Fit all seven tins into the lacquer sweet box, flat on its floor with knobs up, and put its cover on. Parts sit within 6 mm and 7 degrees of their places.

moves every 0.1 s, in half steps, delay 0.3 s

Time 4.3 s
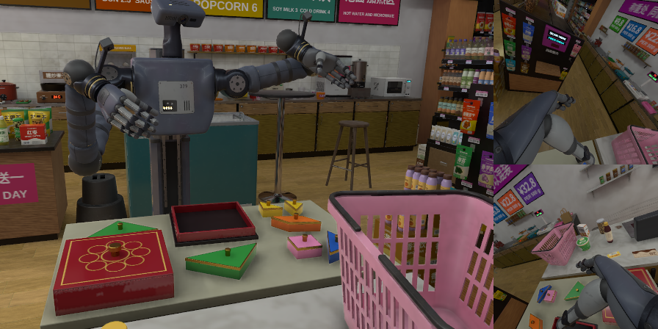C515 R447534489584550520518509402096t515488623i521606624m504606625r487607622l472604602e382576544 L569510561518549415406482471096t515512623i522395624m504394625r488413623l472403606e567503664

Lr501504479l501508467
Ll500499486
Lr500499495l501499494
hold
Ri501500500r500487501l500497502 Lr500500498l500500499
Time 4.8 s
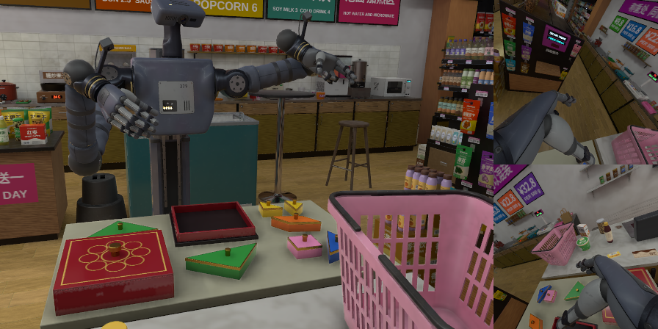C515 R447534489584550520518509402096t515488623i521606624m504606625r487607622l472604602e382576544 L569510561518549415406482471096t515512623i523394624m506394625r490460570l478461562e567503664

Ri502500500m501500500r500460494l502476507 Lr500500499
Ri502500500m502500500r502439468l506444494
Rm502500500r503450451l507440465
Rr502476457l504463454
Rr501495479l501492467
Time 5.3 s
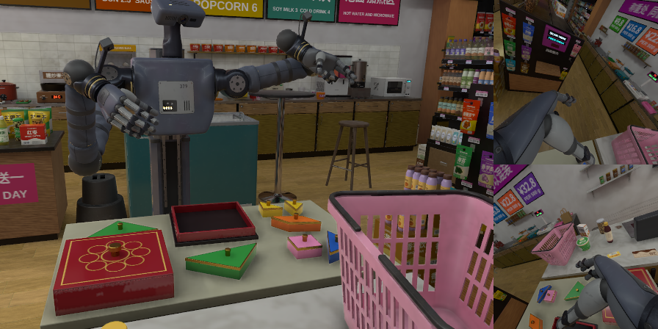C515 R447534489584550520518509402096t515488623i523605624m505606625r488551603l476560605e382576544 L569510561518549415406482471096t515512623i523394624m506394625r490460567l478461560e567503664

Rl500501486
Rr500500495l501501494 Lt500498501i500503501m500502500
R493500502r500501495 Lt500490501i500513501m500510500
R485500506 Lt500489501i500514501m500512500
R467500512 Lt500486501i501511500m500512500
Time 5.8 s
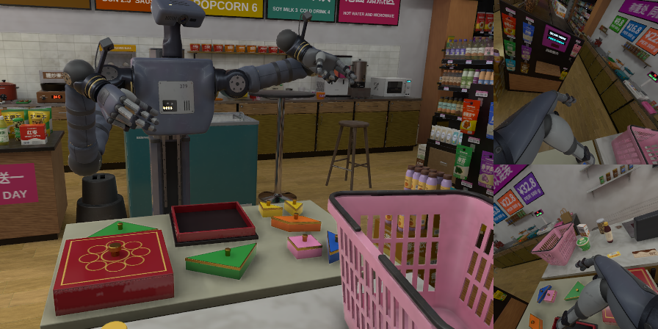C515 R447534489584550520518509402096t515488623i523606624m506606625r490539570l479539561e382576544 L569510561518549415406482471096t515512623i523395624m506394625r490460567l478461560e567503664

R449498519 Lt500488500i501510500m500512500
R430500526 Lt500488500i500511500m500512500
R415500532 Lt500488500i500511500m500512500
R406500535 Lt500494500i500501500m500503500r500500499
R403500535e418506526 Lt500501500i500501500m500501500
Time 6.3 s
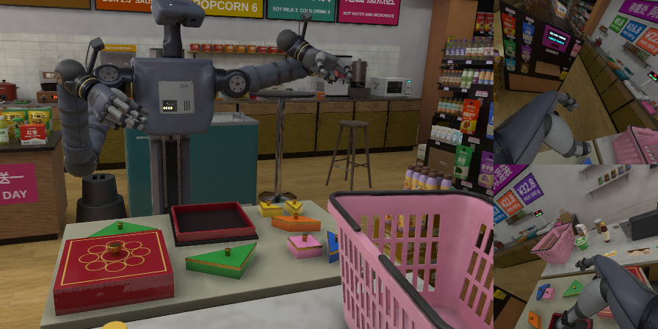C515 R436534493584550520518509402096t515488623i523606624m506606625r490540566l479539559e376578546 L569510561517549415406482471063t515492625i524416626m506414625r490460567l478461560e567503664

R406500535e405500532 Lt500500499i500502500m500502500
R411500534e406496535 Lt501484498i499511499m500510498r500500498l501500498
R426498528e431496532 Lt500496500i500502500m500503500r500500501l501500500
R441498522 Lr500500501
R460500514 Ll500500501
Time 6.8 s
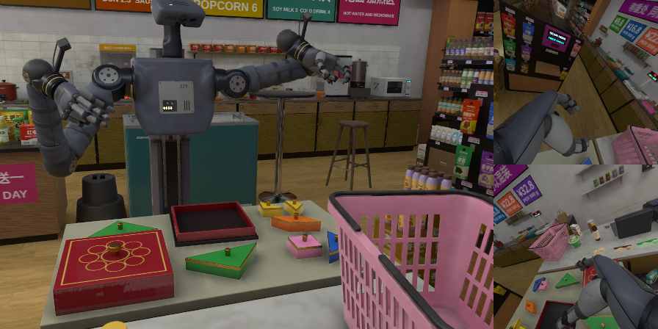C515 R412534502584550520518509402096t515488623i523606624m506606625r490540566l479539559e355579554 L569510561517549415406482471046t515484624i524423626m506422625r490460565l479461559e567503664

R475502508e474498513
R486500504e478496508
hold
hold
hold
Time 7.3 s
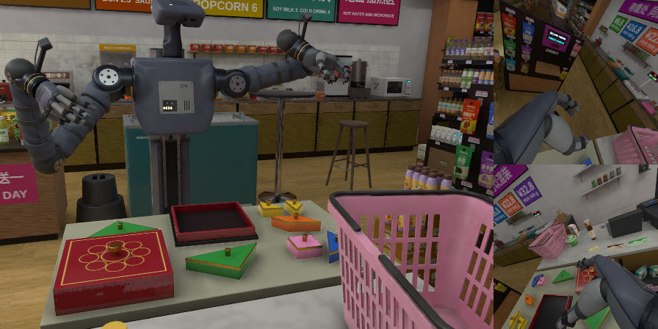C515 R401534506584550520518509402096t515488623i523606624m506606625r490540566l479539559e347579559 L569510561517549415406482471047t515484624i524422626m506422625r490460566l479461560e567503664

hold
hold
L498502499500502503500
L495508496502504504500
L492512494502506507500
L488516493504508511500
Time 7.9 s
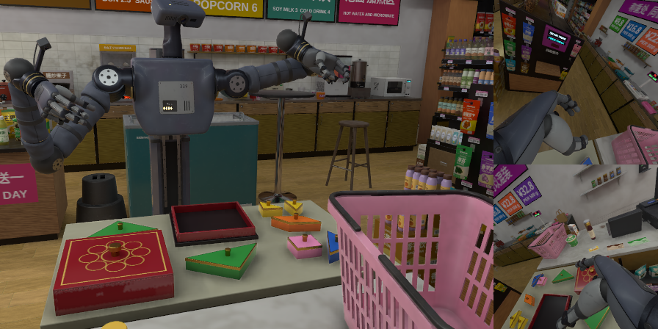C515 R401534506584550520518509402096t515488623i523606624m506606625r490540566l479539559e347579559 L569510561517549415406482471047t515484624i524422626m506422625r490460566l479461560e567504664

L485518490503512515500e499502504
L480522489502514517500e501508506
L476522488502516520500e501508506
L472524488501518524500e501510506
L467522484500520528500e502512504
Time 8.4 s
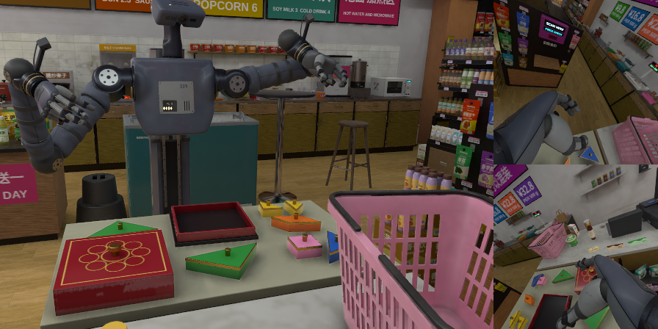C515 R401534506584550520518509402096t515488623i523606624m506606625r490540566l479539559e347579559 L565514559506552415406474478047t515484624i524422626m506422625r490460566l479461560e567505665

L461522482499522530500e502512501
L455518482497524533500e502516504
L451510484494526536500e501516506
L448502482492526539500e502514504
L447492480488524541500e503516502
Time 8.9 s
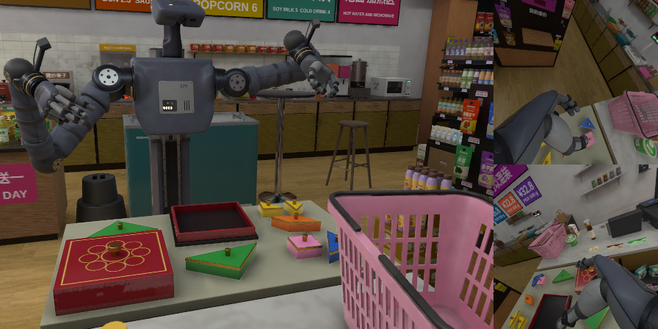C515 R401534506584550520518509402096t515488623i523606624m506606625r490540566l479539559e347579559 L554520554474549417414449496047t515484624i524422626m506422625r490460566l479461560e568507666

L447482480484524546500e503520502
L448470482480524548500e503524502
L454456481477520551500e504524501
L464444481473518553500e504524498
L474434482471514556500e504524498
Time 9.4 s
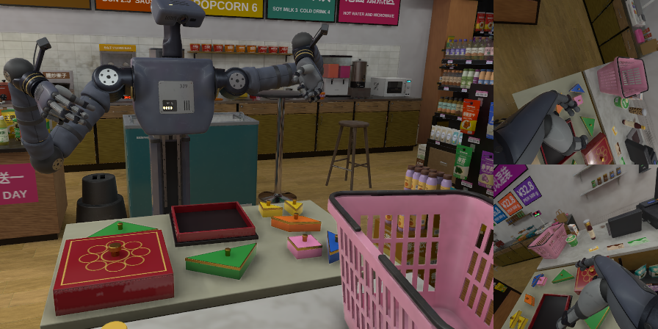C515 R401534506584550520518509402096t515488623i523606624m506606625r490540566l479539559e347579559 L538516549441521422443421521047t515484624i524422626m506422625r490460566l479461560e568511667

L489422481467508558500e504524495
L507416482465502559500e505524494
L527412483466498562500e503524492
L547412483468492566500e505522491
L566418484470484570500e503520490
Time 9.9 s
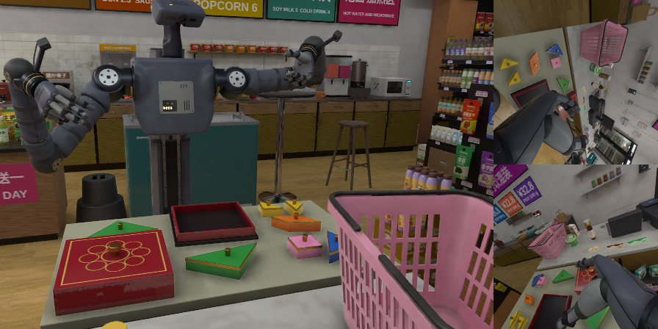C515 R401534506584550520518509402096t515488623i523606624m506606625r490540566l479539559e347579559 L533498545435473429486413547047t515484624i524422626m506422625r490460566l479461560e569517666

L588424486474478574500e502518491
L604438488479474578500e502514491
L616454493484470584500e502510491
Re499498502 L625476497492468593500e501506493
L626500503496470602500e502506494
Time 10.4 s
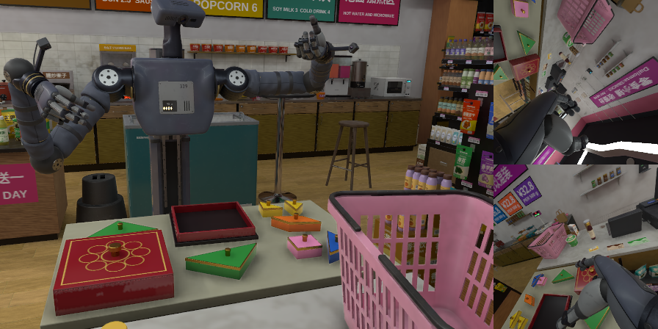C515 R401534506584550520518509402096t515488623i523606624m506606625r490540566l479539559e347578559 L555472541486422439531438572047t515484624i524422626m506422625r490460566l479461560e570522663

Re498500499 L623524509501470608500e501502496
L607546516502470607500e501500498
L585566525503472605500e501500498
Re498500499 L566586527506472605500e501500496
L544600525511472601500e504506485
